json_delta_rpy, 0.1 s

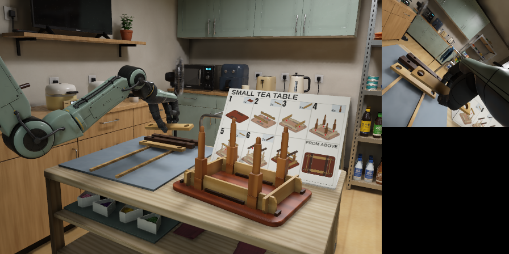R 704 -218 129, 27 -17 -95, 95 -11 30, 27, tips 20 33 148, 31 79 149, 8 79 150, -13 52 67. Base. Camera -320 -729 381, 90 37 -22, 38 -92 2

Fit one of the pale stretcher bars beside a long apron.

{"arm": {"position": {"x": -9.1, "y": -17.6, "z": 10.6}, "rotation": {"roll": -1.7, "pitch": -2.6, "yaw": -0.4}, "grip": 0.11}}
